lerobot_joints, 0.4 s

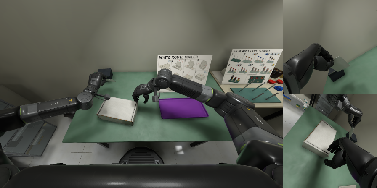R joints 61 31 -70 108 71 -64 -6, 398 3 155, 0 -1 -100, 24 97 -1, 33, tips 15 23 125, 21 71 125, 4 71 125, -12 71 122, -28 74 109. L joints 61 63 -91 115 -33 -53 110, 546 247 204, 75 -6 -66, -66 5 -75, 0, tips 15 -39 124, 21 -50 125, 4 -51 125, -12 -46 121, -27 -49 109. Torso joints 358. Base. Head 0 52. Camera 70 1 644, 62 0 -79, 0 -100 0
{"right_j1.pos": 61.2, "right_j2.pos": 31.3, "right_j3.pos": -70.4, "right_j4.pos": 108.0, "right_j5.pos": 71.2, "right_j6.pos": -63.9, "right_j7.pos": -6.3, "right_grip.pos": 35, "right_thumb_x.pos": 15.2, "right_thumb_y.pos": 22.5, "right_thumb_z.pos": 124.7, "right_index_x.pos": 21.2, "right_index_y.pos": 70.8, "right_index_z.pos": 125.0, "right_middle_x.pos": 3.9, "right_middle_y.pos": 70.8, "right_middle_z.pos": 125.5, "right_ring_x.pos": -12.5, "right_ring_y.pos": 71.4, "right_ring_z.pos": 121.5, "right_little_x.pos": -27.9, "right_little_y.pos": 73.9, "right_little_z.pos": 109.2, "left_j1.pos": 60.8, "left_j2.pos": 62.6, "left_j3.pos": -90.6, "left_j4.pos": 115.0, "left_j5.pos": -33.2, "left_j6.pos": -53.0, "left_j7.pos": 109.5, "left_grip.pos": 0, "left_thumb_x.pos": 14.6, "left_thumb_y.pos": -39.3, "left_thumb_z.pos": 123.6, "left_index_x.pos": 20.6, "left_index_y.pos": -50.1, "left_index_z.pos": 125.4, "left_middle_x.pos": 3.5, "left_middle_y.pos": -50.5, "left_middle_z.pos": 125.1, "left_ring_x.pos": -12.0, "left_ring_y.pos": -46.0, "left_ring_z.pos": 121.3, "left_little_x.pos": -27.1, "left_little_y.pos": -48.7, "left_little_z.pos": 109.4, "t1.pos": 358.4, "forward.pos": 0.0, "left.pos": 0.0, "turn_left.pos": 0.0, "pan.pos": -0.1, "tilt.pos": 51.5}

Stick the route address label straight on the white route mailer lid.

{"right_j1.pos": 61.6, "right_j2.pos": 27.4, "right_j3.pos": -71.4, "right_j4.pos": 105.4, "right_j5.pos": 70.2, "right_j6.pos": -63.7, "right_j7.pos": -6.5, "right_grip.pos": 34, "right_thumb_x.pos": 15.0, "right_thumb_y.pos": 22.1, "right_thumb_z.pos": 124.9, "right_index_x.pos": 20.7, "right_index_y.pos": 70.8, "right_index_z.pos": 125.1, "right_middle_x.pos": 3.9, "right_middle_y.pos": 70.2, "right_middle_z.pos": 125.0, "right_ring_x.pos": -12.5, "right_ring_y.pos": 71.3, "right_ring_z.pos": 121.6, "right_little_x.pos": -27.9, "right_little_y.pos": 73.7, "right_little_z.pos": 109.2, "left_j1.pos": 52.0, "left_j2.pos": 63.4, "left_j3.pos": -95.1, "left_j4.pos": 129.0, "left_j5.pos": -48.2, "left_j6.pos": -64.9, "left_j7.pos": 109.9, "left_grip.pos": 0, "left_thumb_x.pos": 15.9, "left_thumb_y.pos": -49.3, "left_thumb_z.pos": 120.4, "left_index_x.pos": 20.1, "left_index_y.pos": -44.7, "left_index_z.pos": 123.6, "left_middle_x.pos": 3.9, "left_middle_y.pos": -47.4, "left_middle_z.pos": 123.6, "left_ring_x.pos": -11.9, "left_ring_y.pos": -45.9, "left_ring_z.pos": 121.2, "left_little_x.pos": -27.1, "left_little_y.pos": -48.6, "left_little_z.pos": 109.4, "t1.pos": 358.9, "forward.pos": 0.0, "left.pos": 0.0, "turn_left.pos": 0.0, "pan.pos": 0.1, "tilt.pos": 51.5}
